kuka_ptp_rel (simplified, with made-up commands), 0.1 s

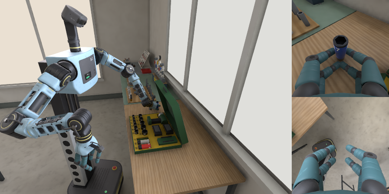R joints -33 51 40 119 61 -105 112, 302 -477 260, 0 0 -100, -34 -94 0, 24, tips 18 -20 131, 19 21 131, -19 20 131, -19 -20 131. L joints 58 25 -122 52 31 -65 -130, 526 409 33, 36 71 -61, 89 -45 0, 19, tips 19 18 130, 19 -17 131, -19 -5 126, -19 5 127. Torso joints 852. Base. Camera 605 -919 812, -12 88 -45, 99 13 -1

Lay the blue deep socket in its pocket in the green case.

R: GRIP(24.2)
L: PTP_REL {A1 2.09, A2 2.32, A3 0.13, A4 4.62, A5 -0.21, A6 -2.02, A7 0.22}
L: GRIP(4.1)
